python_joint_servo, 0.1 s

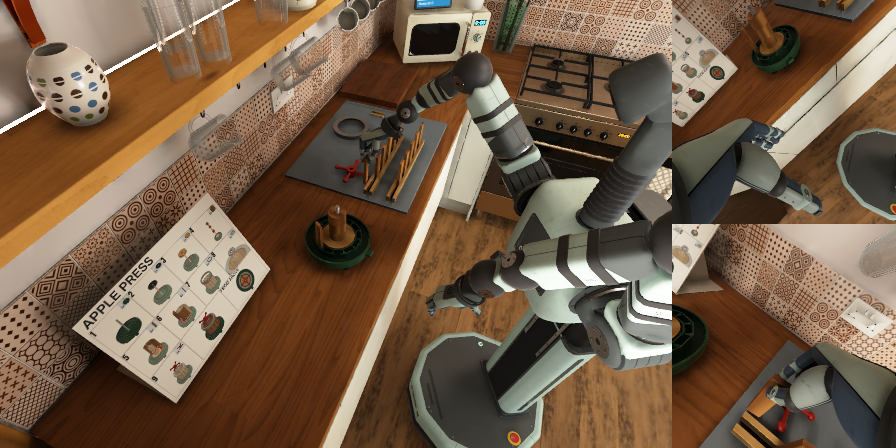R joints 147 23 -60 106 -51 -3 -5, 434 -505 159, 18 29 -94, 89 -45 3, 1, tips 13 28 105, 14 46 106, 6 37 55, -8 34 50. L joints 168 4 29 139 1 -17 0, 303 54 161, -40 5 -92, -80 47 37, 81, tips 13 10 103, 18 -89 104, 3 -89 105, -11 -90 102. Torso joints 783. Base. Camera 609 457 941, -5 -66 -75, -100 9 -1
right.servo_j([2.571, 0.406, -1.052, 1.843, -0.882, -0.045, -0.082])
right.gripper.move(0.001)
right.move_thumb(0.013, 0.028, 0.105)
right.move_index(0.014, 0.046, 0.106)
right.move_middle(0.006, 0.037, 0.055)
right.move_ring(-0.008, 0.034, 0.050)
left.servo_j([2.932, 0.062, 0.502, 2.432, 0.013, -0.291, 0.004])
left.gripper.move(0.081)
left.move_thumb(0.013, 0.010, 0.103)
left.move_index(0.018, -0.089, 0.104)
left.move_middle(0.003, -0.089, 0.105)
left.move_ring(-0.011, -0.090, 0.102)
torso.move(0.783)
base.move(0.000, 0.000, 0.000)

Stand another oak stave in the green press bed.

right.servo_j([2.491, 0.376, -0.941, 1.716, -0.874, -0.072, 0.011])
right.gripper.move(0.000)
right.move_thumb(0.014, 0.039, 0.101)
right.move_index(0.016, 0.036, 0.102)
right.move_middle(0.006, 0.037, 0.054)
right.move_ring(-0.008, 0.034, 0.049)
left.servo_j([2.930, 0.061, 0.502, 2.429, 0.013, -0.291, 0.004])
